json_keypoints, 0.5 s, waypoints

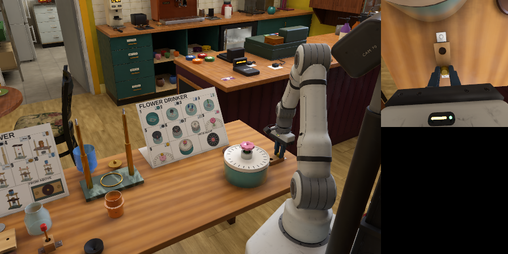R 345 -342 36, 0 0 -100, 95 -31 0, 22. Base. Camera -173 786 818, 61 -63 -48, -73 -69 -1
{"arm": {"points": [345.0, -341.9, 155.7, 325.6, -335.2, 35.7, 365.1, -348.0, 35.8]}, "base": [0.0, 0.0, 0.000]}

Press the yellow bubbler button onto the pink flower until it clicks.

{"arm": {"points": [345.3, -341.4, 165.1, 335.4, -338.3, 45.1, 355.6, -344.8, 45.1]}, "base": [-0.1, 0.0, 0.000]}
